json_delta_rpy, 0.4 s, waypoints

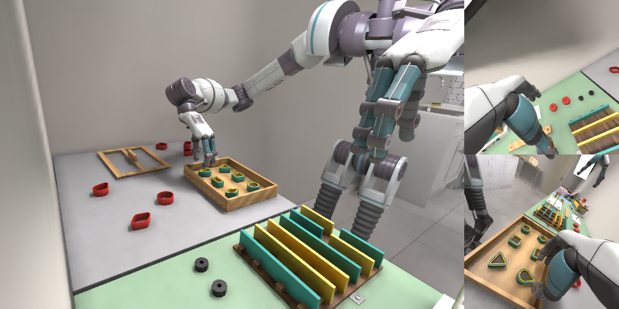R 524 -306 83, -2 0 -100, 5 100 0, 54, tips 21 20 153, 34 95 155, 9 94 154. L 597 279 333, 0 0 -100, -100 0 0, 119, tips 22 14 152, 30 -130 154, 6 -130 154. Base. Camera 991 404 416, -61 -72 -34, -78 63 7

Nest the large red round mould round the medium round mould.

{"right": {"position": {"x": 154.4, "y": 56.6, "z": -3.9}, "rotation": {"roll": 0.2, "pitch": -1.2, "yaw": -26.8}, "grip": 0.51, "thumb": {"thumb_x": 0.0, "thumb_y": -2.7, "thumb_z": 0.0}, "index": {"index_x": 0.0, "index_y": 4.1, "index_z": 0.0}, "middle": {"middle_x": 0.0, "middle_y": 4.0, "middle_z": 0.0}}, "left": {"position": {"x": 0.8, "y": 0.2, "z": -0.8}, "rotation": {"roll": 0.0, "pitch": 0.1, "yaw": 0.0}}, "base": {"forward": 0.0, "left": 0.1, "turn_left": 0.0}}
